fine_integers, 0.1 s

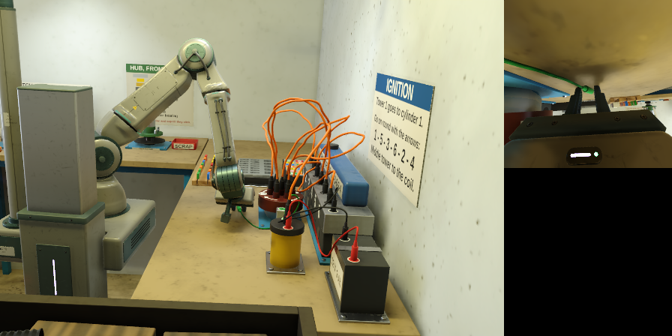R 227 -377 15, 77 -5 -64, 6 100 -1, 23. Base. Camera -1145 -524 512, 96 8 -26, 9 -99 4
22679,-37705,1541,669,22614,-403,2262,0,0,0

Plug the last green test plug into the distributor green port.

22679,-37701,1335,765,22619,-455,0,6,0,2
